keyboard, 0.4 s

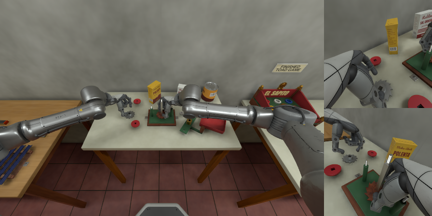R -2 540 473, -32 93 -18, -48 0 88, 9, tips 17 33 122, 18 68 124, 7 49 68, -12 47 60. L -192 541 501, 36 93 -7, -19 0 -98, 29, tips 14 -18 122, 17 -80 123, 7 -47 80, -11 -43 71. Base. Head 0 46. Camera 1341, 0 72 69, 100 0 0

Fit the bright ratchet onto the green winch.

R> d1 r3 x9 thumb 1 0 0 L> a2 f1 s5 q3 x5 thumb 0 -2 0 index 0 1 1 middle 0 0 2
